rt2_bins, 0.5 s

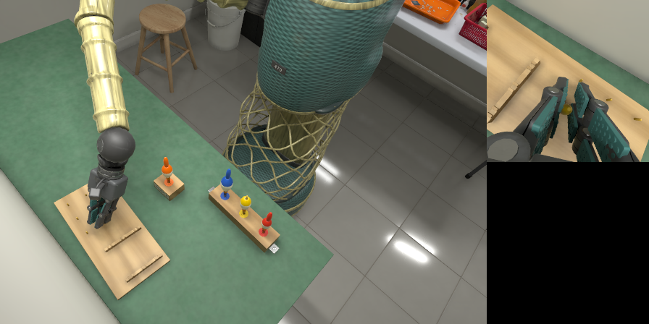R 914 -25 855, 51 13 -85, 23 -97 -1, 12. Base. Camera 1005 439 1735, -48 -30 -82, -67 73 13

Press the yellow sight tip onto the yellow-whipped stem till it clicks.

0 90 162 190 125 127 147 255 128 128 128
